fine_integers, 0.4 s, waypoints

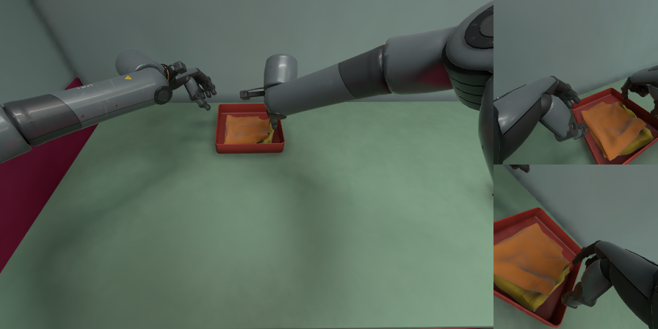R 724 -84 91, 0 -14 -99, 100 3 0, 41, tips 17 7 124, 27 86 126, 6 44 74, -13 40 66. L 730 114 153, 6 -52 -85, -99 9 -13, 44, tips 17 -16 123, 26 -77 125, 6 -77 124, -15 -77 121. Base. Head 0 49. Camera 129 0 538, 66 0 -75, 0 -100 0
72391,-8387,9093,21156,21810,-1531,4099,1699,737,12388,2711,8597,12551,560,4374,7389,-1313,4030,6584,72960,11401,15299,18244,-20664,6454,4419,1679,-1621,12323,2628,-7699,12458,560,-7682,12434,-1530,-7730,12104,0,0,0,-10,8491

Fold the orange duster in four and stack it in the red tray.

72316,-7709,8029,21967,21044,-1598,4348,1699,587,12389,2728,8679,12540,560,4373,7511,-1313,4044,6718,72959,11404,15300,18242,-20664,6456,4455,1640,-1614,12295,2622,-7712,12460,560,-7687,12430,-1487,-7738,12099,24,1,-4,-10,8500
